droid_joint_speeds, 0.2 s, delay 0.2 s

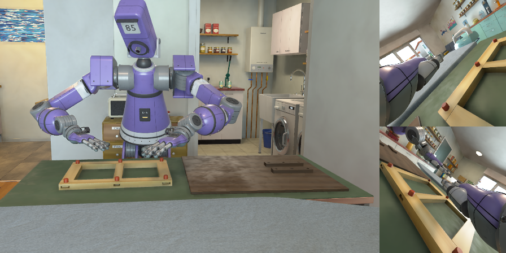R joints 36 59 -28 118 60 -26 -4, 495 -165 890, 37 31 -88, 67 56 48, 30, tips 55 104 74, 27 143 97, 4 153 102, -17 145 98. L joints 86 39 -71 87 38 -26 32, 668 76 913, 40 -25 -88, -75 46 -47, 30, tips 55 -104 74, 27 -144 97, 4 -154 102, -17 -145 98. Torso joints 421. Base. Camera 1775 82 1243, -98 8 -17, 8 100 1

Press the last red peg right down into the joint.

done
